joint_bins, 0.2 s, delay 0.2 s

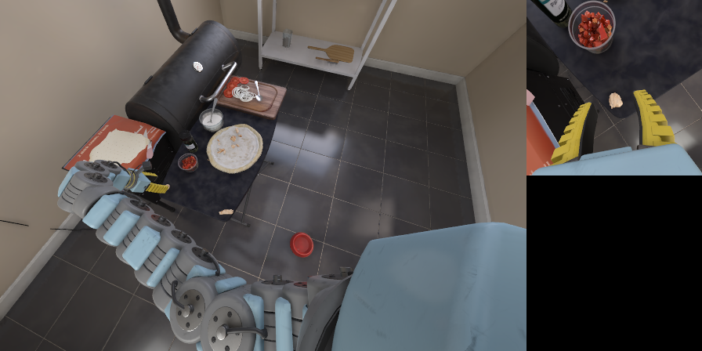R joints -19 24 17 6 -11 -33 -85, 750 -190 802, -13 -34 -93, -93 38 0, 60. Torso joints 170. Base. Camera 240 -57 1497, 13 -40 -91, -95 -31 0

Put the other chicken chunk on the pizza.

130 129 126 127 126 129 129 164 128 128 128 128
